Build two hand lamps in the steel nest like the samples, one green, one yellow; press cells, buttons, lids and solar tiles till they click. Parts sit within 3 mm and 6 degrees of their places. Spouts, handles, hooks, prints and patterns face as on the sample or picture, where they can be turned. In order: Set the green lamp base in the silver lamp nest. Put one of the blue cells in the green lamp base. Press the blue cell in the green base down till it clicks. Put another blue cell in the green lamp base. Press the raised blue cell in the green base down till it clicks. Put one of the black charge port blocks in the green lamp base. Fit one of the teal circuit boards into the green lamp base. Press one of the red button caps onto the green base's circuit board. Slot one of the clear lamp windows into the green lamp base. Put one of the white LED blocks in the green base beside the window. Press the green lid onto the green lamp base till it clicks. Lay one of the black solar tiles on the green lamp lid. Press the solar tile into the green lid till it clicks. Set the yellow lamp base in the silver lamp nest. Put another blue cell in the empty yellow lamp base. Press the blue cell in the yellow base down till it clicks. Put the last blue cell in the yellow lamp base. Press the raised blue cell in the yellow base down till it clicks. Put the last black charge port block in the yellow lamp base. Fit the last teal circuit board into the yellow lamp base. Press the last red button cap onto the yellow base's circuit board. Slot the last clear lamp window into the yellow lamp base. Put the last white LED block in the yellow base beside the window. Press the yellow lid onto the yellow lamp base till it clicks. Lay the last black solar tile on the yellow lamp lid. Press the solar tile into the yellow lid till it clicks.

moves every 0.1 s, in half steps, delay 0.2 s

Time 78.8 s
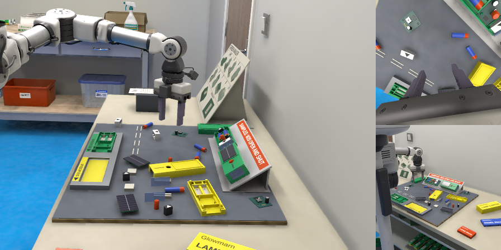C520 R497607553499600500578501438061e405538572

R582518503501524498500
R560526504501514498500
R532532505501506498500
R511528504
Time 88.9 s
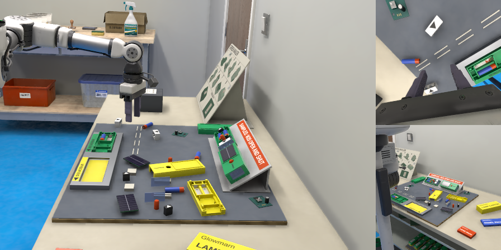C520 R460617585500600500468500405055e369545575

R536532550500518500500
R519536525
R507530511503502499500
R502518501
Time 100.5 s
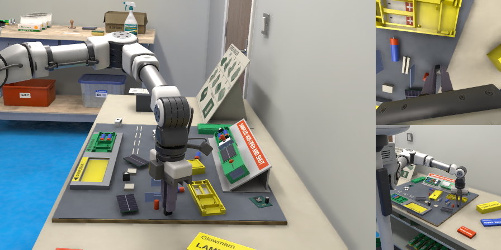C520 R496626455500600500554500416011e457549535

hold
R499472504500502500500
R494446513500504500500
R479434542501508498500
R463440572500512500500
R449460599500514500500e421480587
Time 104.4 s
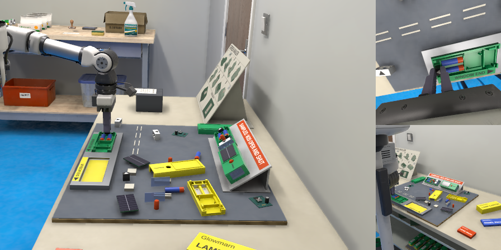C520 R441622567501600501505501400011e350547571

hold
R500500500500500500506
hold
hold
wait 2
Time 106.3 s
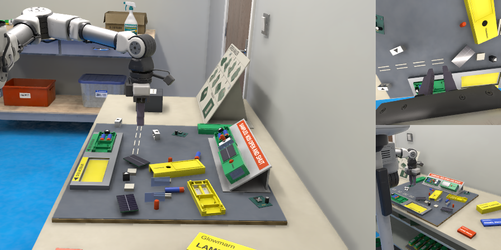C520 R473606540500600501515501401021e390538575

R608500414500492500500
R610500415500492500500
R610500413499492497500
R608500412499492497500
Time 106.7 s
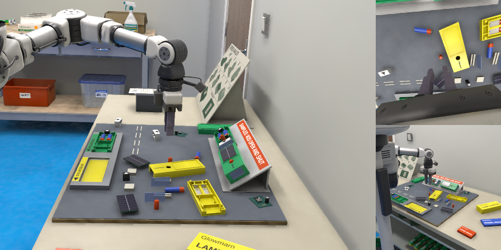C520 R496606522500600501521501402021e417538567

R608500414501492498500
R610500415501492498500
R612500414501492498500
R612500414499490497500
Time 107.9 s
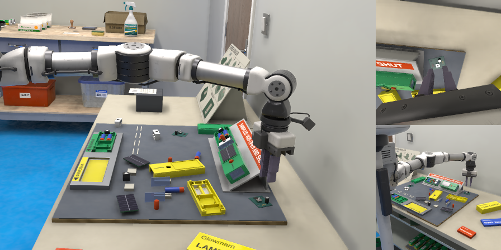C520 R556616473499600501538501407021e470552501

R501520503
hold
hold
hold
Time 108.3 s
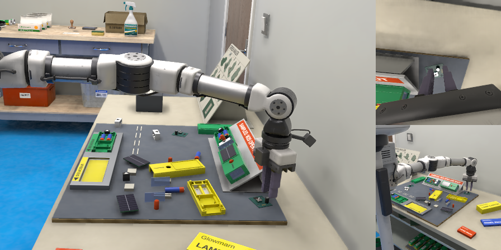C520 R557624472500600501538501408021e470557498

hold
R497510501
R496520501
R496522501
R498514499
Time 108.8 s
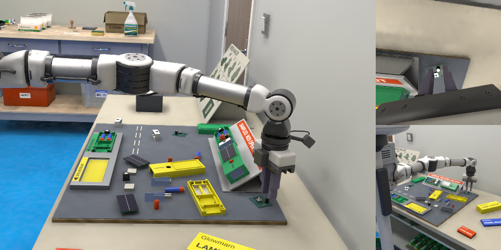C520 R556626473500600501538501408021e470557499

R500506500
hold
hold
R500500500500498500486
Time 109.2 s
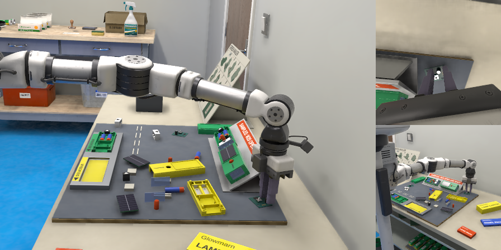C520 R556628473500600501538501408021e470558500

hold
hold
hold
hold
hold
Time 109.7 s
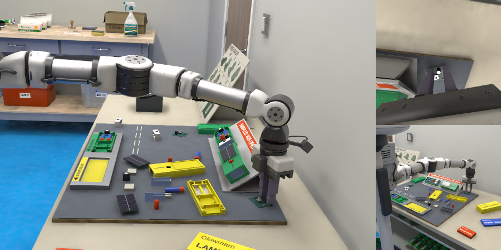C520 R556628473500600501539501408016e470558500

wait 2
R500472500
R500442500
R494408504500498500500
R482398509500494500500
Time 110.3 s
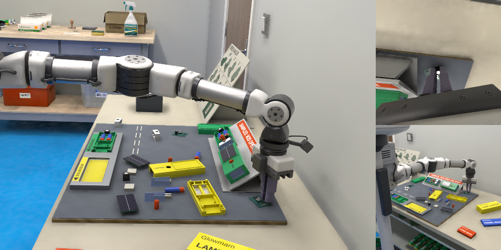C520 R556627473500600501539501408009e470558500

R458416530500486500500
R429446547499478502500
R406472563499472502500
R394488569499468502500
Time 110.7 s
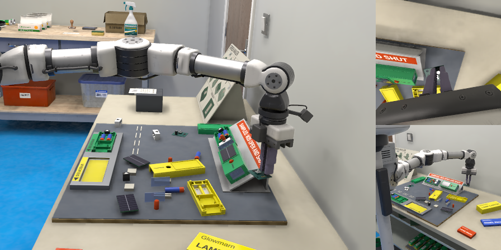C520 R554610474501600501542501409009e468547509

R388498574499466502500e420482629
R387502575499466502500
R387502577499466502500
R385502577499466502500
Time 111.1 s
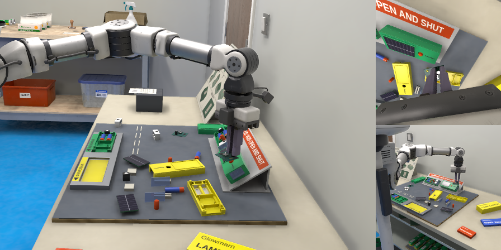C520 R532604489501600501562500421009e454540537

R385502575499466502500
R388502574499466502500
R388500574499466502500
R385500575499466502500
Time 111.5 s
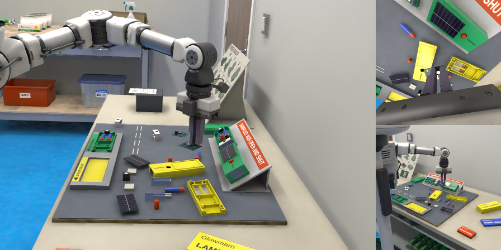C520 R509604505501600501579500438009e434536557

R385500575499466502500e375490550
R387500575499466502500
R389500576499466502500
R388502574499466502500
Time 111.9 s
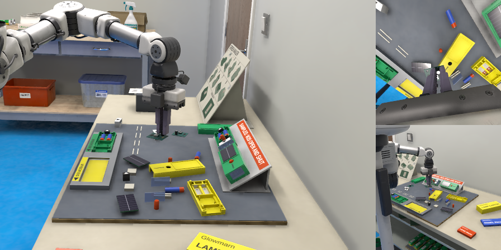C520 R486603520501600501591499459009e409532569

R388502574500468500500
R391504572500468500500
R401520566500468500500
R418540554499472502500
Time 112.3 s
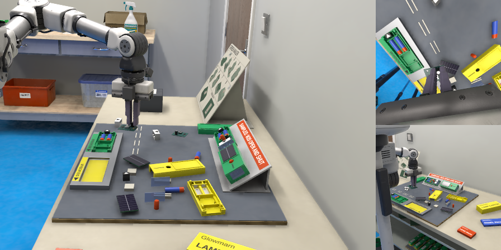C520 R463603536501600501598499481009e381530573

R445556538499478502500e438530496
R469562521500486500500
R489556509500492500500
R497540503
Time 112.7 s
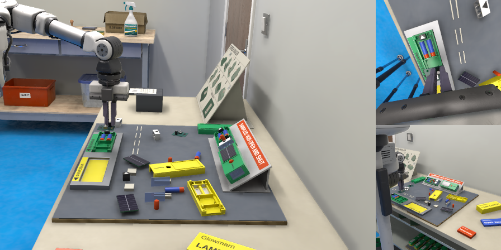C520 R446610547501600501600499501009e359533571

R499524502
R500510500
hold
hold
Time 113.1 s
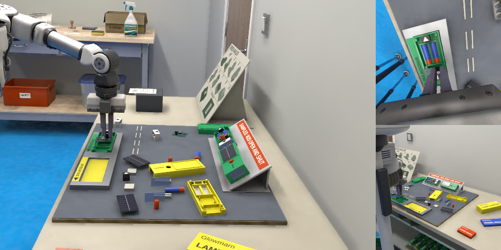C520 R444619549501600501600499505009e359537572

hold
R500502500
R500506500502502501500
R500508500502504501500
R500508500
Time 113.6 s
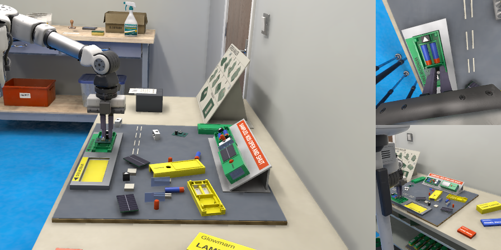C520 R444620549501600501600499505009e359537572

R500508500
R500508500
R500508500
R500508500
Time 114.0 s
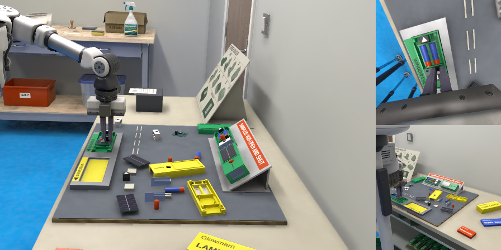C520 R444622549501600501600499503009e359538572

R500506500
hold
hold
R500500500500500500506
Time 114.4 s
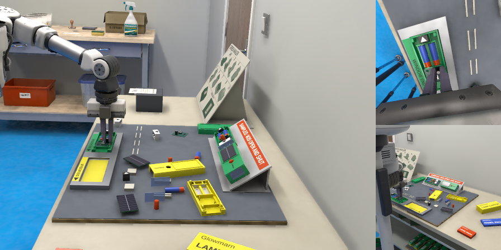C520 R444623549501600501600499503009e360539573

hold
hold
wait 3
R505476498
R515452493
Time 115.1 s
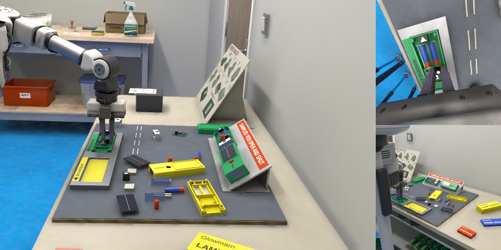C520 R444623549501600501600499503015e360539573

R549454475
R585472457499498502508
R610490445
R619496442
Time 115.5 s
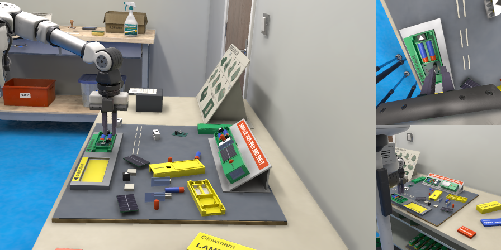C520 R447617547501600501600499503015e364535573

R618500441
R615500442499500497500e628518485
R607504446e615520478
R595510452e602518474
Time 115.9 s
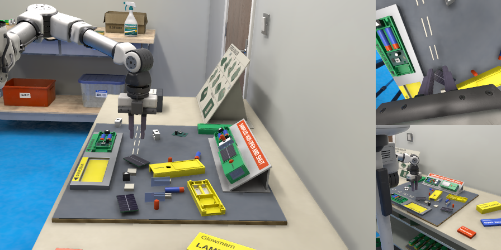C520 R472615534499600501600500504023e393536574

R574522464501498498500e577522478
R551530475
R527532488
R510528497
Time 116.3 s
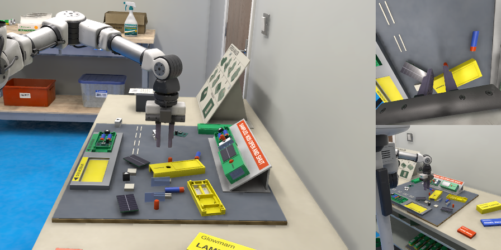C520 R491617524500600501600500504023e414540569

R499518502
hold
hold
R500500500
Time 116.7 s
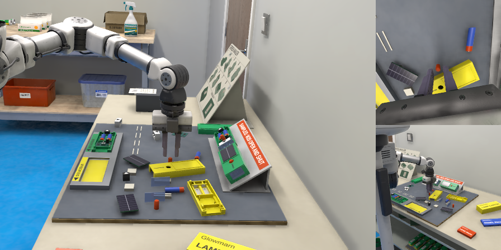C520 R495623522500600501600499505023e418543568

R500502500
R500510500
R500518500
R500520500
R503514499
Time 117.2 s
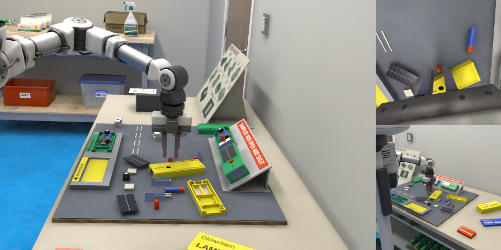C520 R495623523501600501600499505023e418544568

hold
R500502500
R500500500500502500477
hold
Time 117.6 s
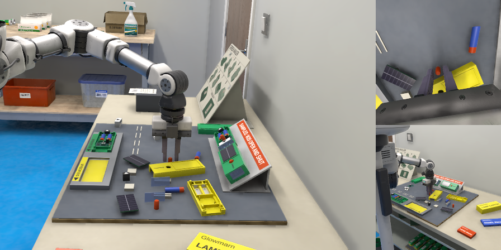C520 R495627522501600501600499505023e419545568

R500500500
hold
hold
hold
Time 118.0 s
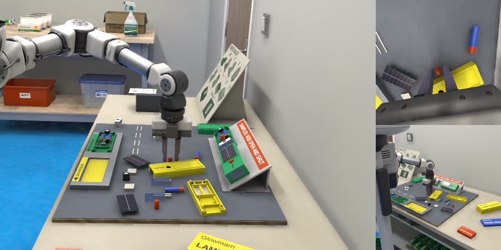C520 R495627522501600501600499504019e419545568

hold
hold
R496472501
R486442504
R458422517
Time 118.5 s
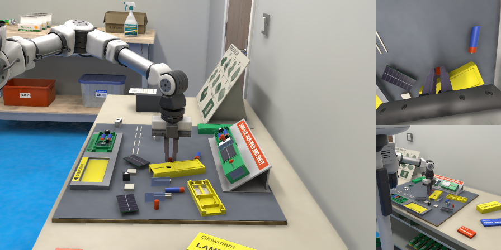C520 R495627523501600501600499504010e419545568

R428428530
R399452541
R380478548499500502500
R371494551e358490519
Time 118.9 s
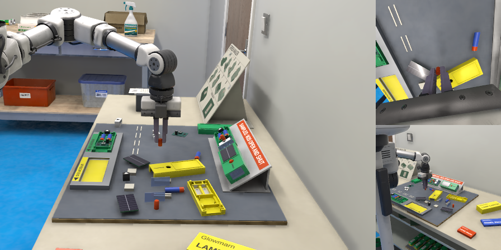C520 R485612527501600501600499504010e409537570

R372498551e353496509
R380504548
R392508543
R414516534
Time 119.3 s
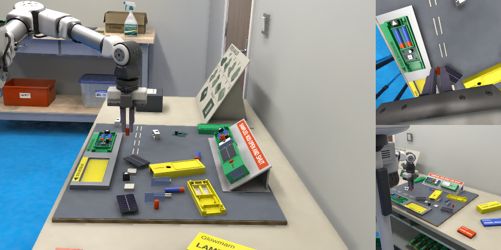C520 R459610538501600501600499504010e380534574

R438524525
R466532514
R487530506
R499518502
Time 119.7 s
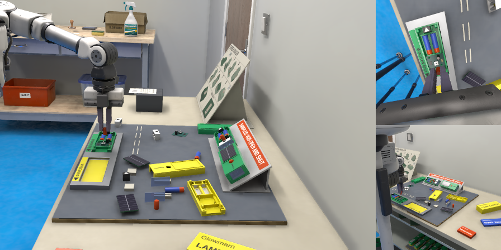C520 R443614544501600501600499504010e358534571

R502506501
hold
hold
R500502500
R500506500
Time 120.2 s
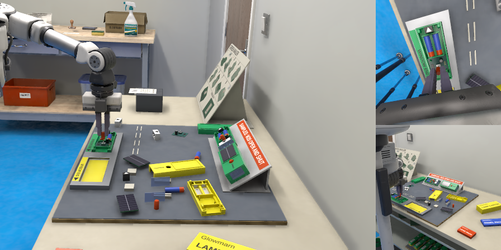C520 R442617545501600501600499504010e357536571

R503510499
R502510501
R500510500
R500510500
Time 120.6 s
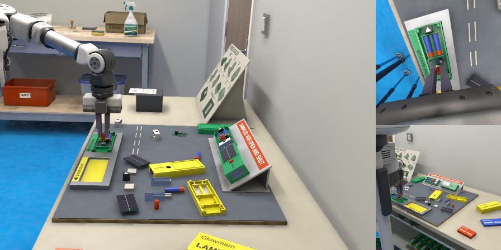C520 R442618545501600501600499504010e358537572

R500508500
R500506500
hold
hold
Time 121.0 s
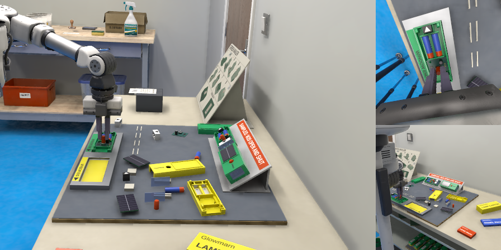C520 R442620545501600501600499504010e358538572

hold
R500500500
R500504500
R500510500
R500514500
R500518500
R500520500
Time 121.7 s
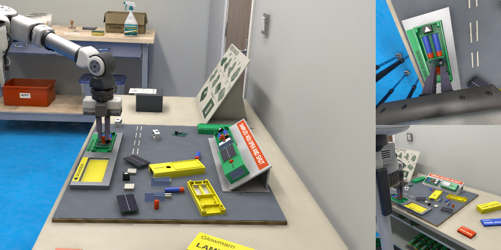C520 R442620544501600501600499504010e358538572

hold
hold
R500510500
R500502500500500500510
R500500500500500500507
